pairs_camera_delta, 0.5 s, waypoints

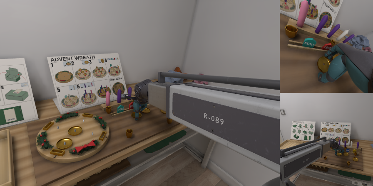R -19 112 844, -10 89 44, -3 -44 90, 61, tips 15 9 122, 23 85 123, 6 85 123, -9 31 78, -18 32 70. Base. Camera 493, 10 -90 -43

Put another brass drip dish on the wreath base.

position x=+0 y=+0 z=+0 grip=-26 thumb thumb_x=+0 thumb_y=+9 thumb_z=+0 index index_x=+0 index_y=-10 index_z=+0 middle middle_x=+0 middle_y=-8 middle_z=+0 ring ring_x=+0 ring_y=+0 ring_z=-1 little little_x=+0 little_y=+0 little_z=+0 | base forward=+0 left=+0 turn_left=+0.0
